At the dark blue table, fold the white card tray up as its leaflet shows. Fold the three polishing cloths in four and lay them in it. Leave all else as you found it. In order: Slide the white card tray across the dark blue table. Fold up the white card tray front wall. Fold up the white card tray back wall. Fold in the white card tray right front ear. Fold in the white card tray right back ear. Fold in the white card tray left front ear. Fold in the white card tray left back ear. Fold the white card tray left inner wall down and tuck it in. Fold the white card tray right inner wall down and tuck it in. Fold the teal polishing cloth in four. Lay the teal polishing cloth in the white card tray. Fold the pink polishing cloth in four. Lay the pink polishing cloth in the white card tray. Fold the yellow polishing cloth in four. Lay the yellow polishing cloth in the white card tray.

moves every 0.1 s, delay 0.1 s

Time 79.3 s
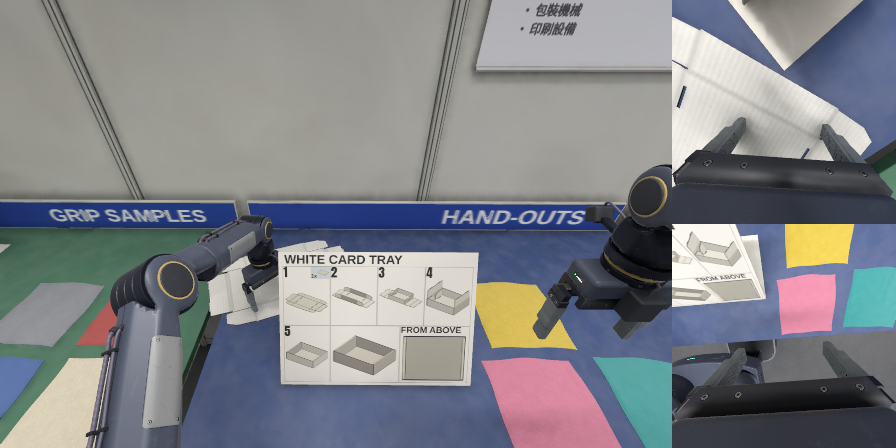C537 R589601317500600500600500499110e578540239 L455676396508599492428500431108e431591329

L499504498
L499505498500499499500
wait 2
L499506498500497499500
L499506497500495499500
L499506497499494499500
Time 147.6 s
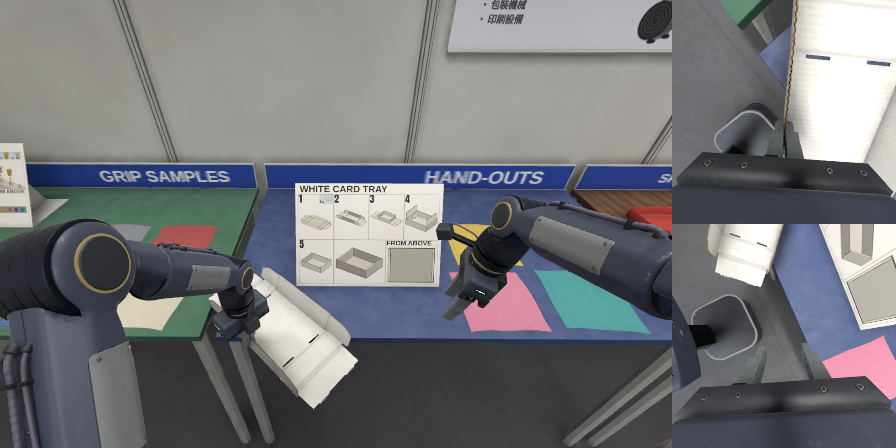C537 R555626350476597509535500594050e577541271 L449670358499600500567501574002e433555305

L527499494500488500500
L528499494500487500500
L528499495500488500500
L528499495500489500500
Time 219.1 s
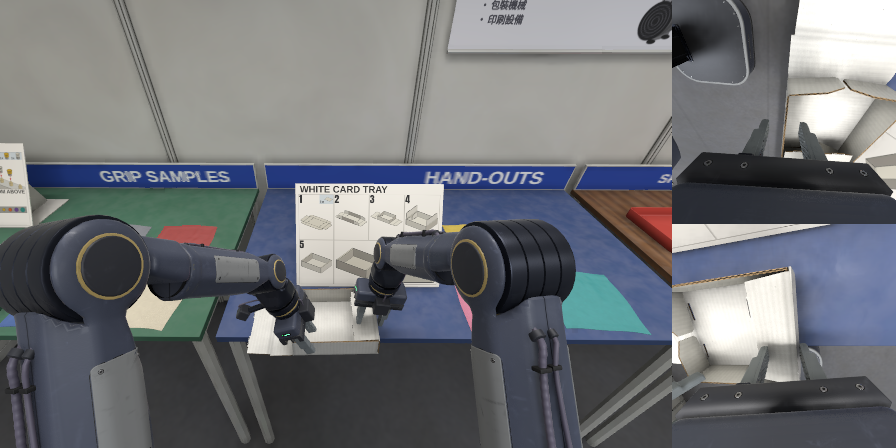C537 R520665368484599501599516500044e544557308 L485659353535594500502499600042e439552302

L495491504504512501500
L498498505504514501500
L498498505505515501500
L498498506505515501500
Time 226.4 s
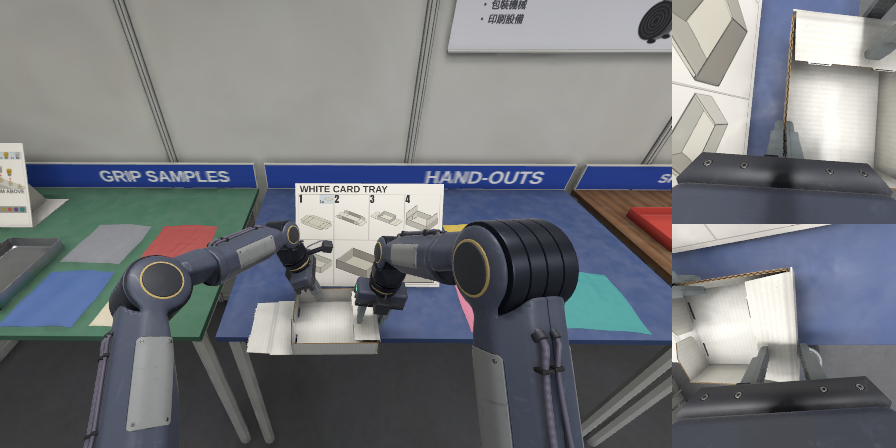C537 R520664367484599501599516499044e544557307 L489671393537593499500500400002e429592328

R500497499
hold
hold
R500499499
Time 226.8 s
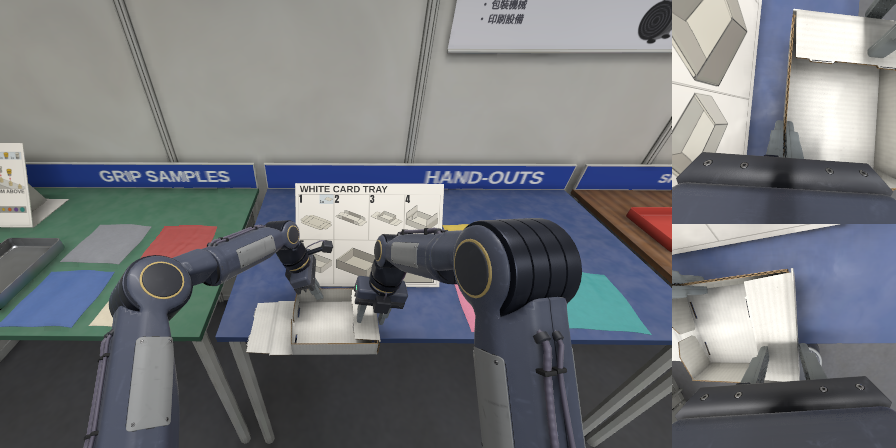C537 R520663367484599501599516499044e544556307 L489671393537593499499500400002e429592328

hold
hold
hold
hold
R500501499500500499500
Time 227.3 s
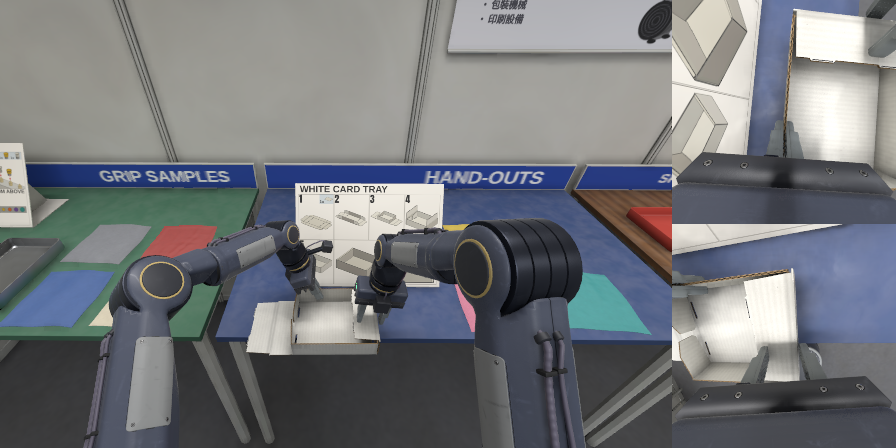C537 R520663367484599501599516499044e544556307 L489671393537593499499500400002e429592328

R500502499500500498500
R500503499
R500503499500500498500
R501504499
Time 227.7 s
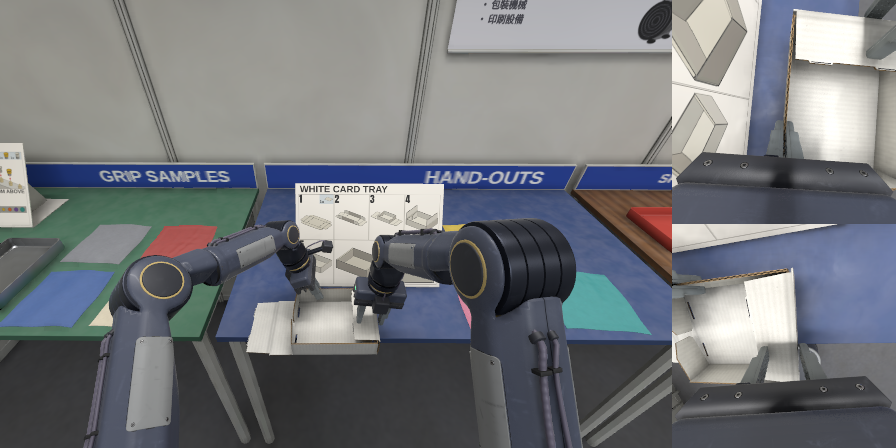C537 R520664367486599501599514499044e543556307 L489671393537593499499500400002e430592328

R501503499499500498500
R501503499499500498500
R501503499500500498500
R501503499500500498500
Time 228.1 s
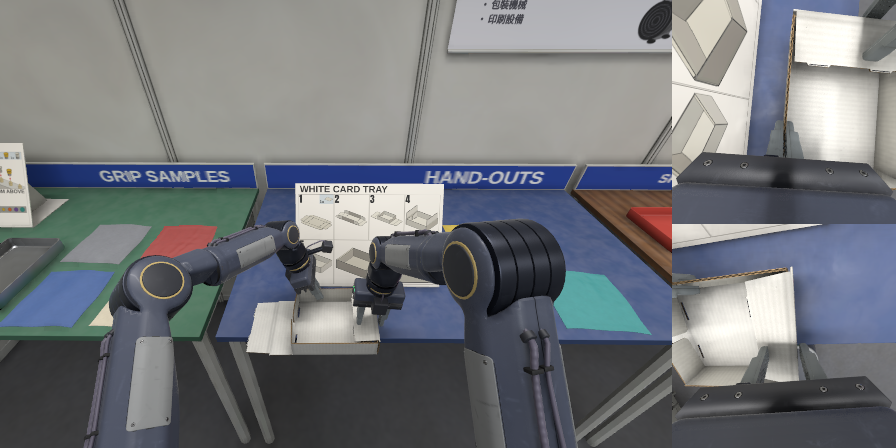C537 R520665367489599500599511499044e541557308 L489671393537593499499500400002e430592328

R501503499500500498500
R500503499500500497500
R500503499500500497497
R500503499
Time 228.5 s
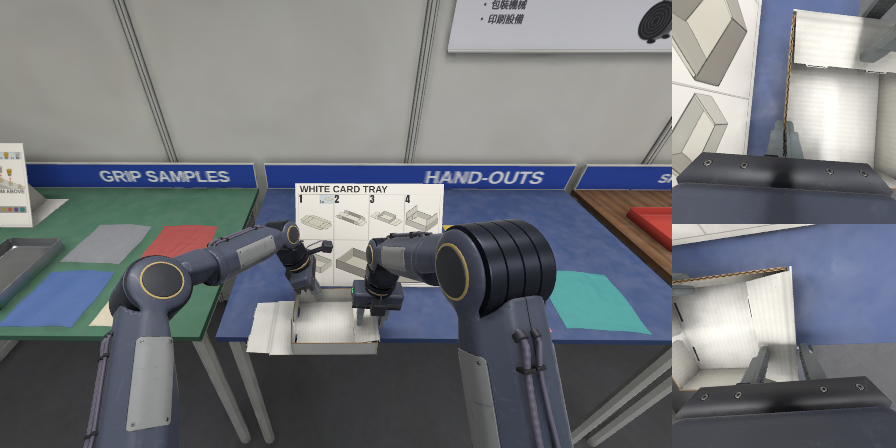C537 R520666367492600500600508499043e540558308 L489671393537593499499500400002e429592328

R501504499500500498500
R502505499500500497500
R501504499
R501504499500500498500
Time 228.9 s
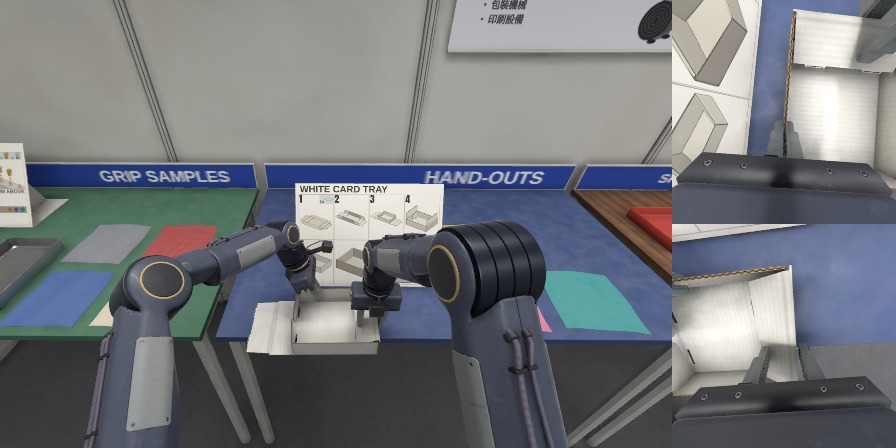C537 R521668367495600500600505499041e538559308 L489671393537593499500500400002e430592328

R501504499500500498500
R500504499500500498500
R501504499500500498496
R501505499500500497500
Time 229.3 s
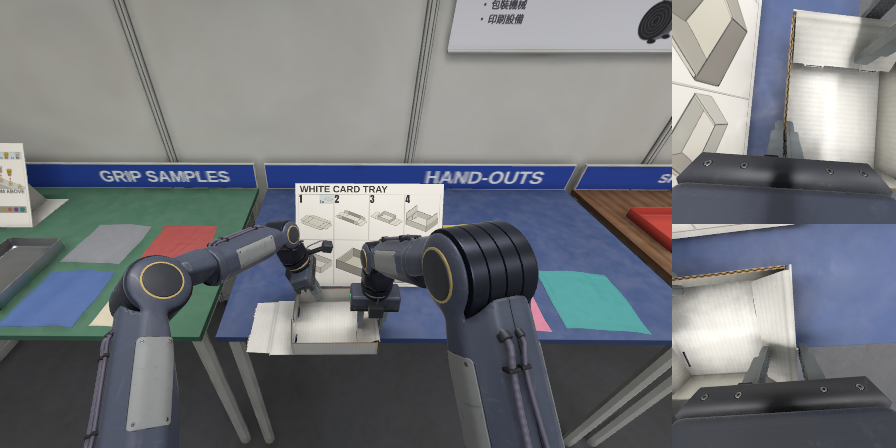C537 R521669367497600500600503499041e536559309 L489671393537593499500500400002e430592328

R501505499500500498494
R502505499500500498500
R503505499
hold
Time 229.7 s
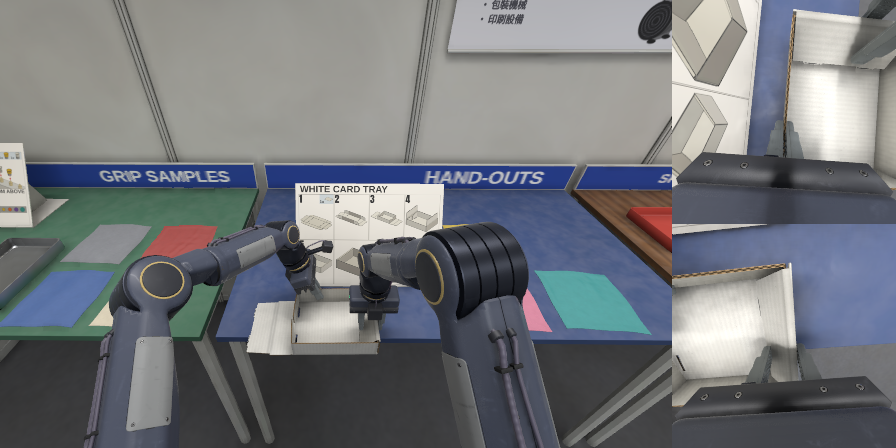C537 R521671367500600500600500499035e535560309 L489671393537593499500500400002e430592328

hold
R501501499500500499495
R501501498
R502500498500501500494
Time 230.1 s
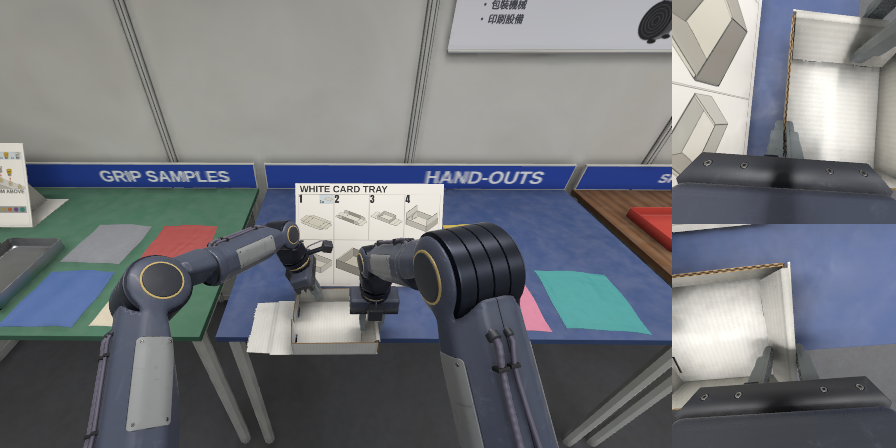C537 R521671367501600500600499499031e534561310 L489671393537593499500500400002e429592328

R503501498
R503501499500500500496
R503502499
R502502499500500499495
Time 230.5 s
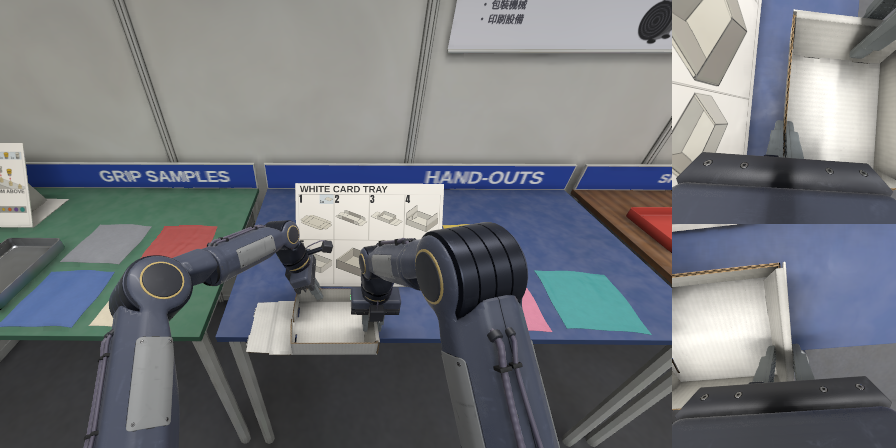C537 R522671367500600500600500499023e535560310 L489671393537593499499500400002e430592328

R503502499
R504503499500500500494
R505503498
hold
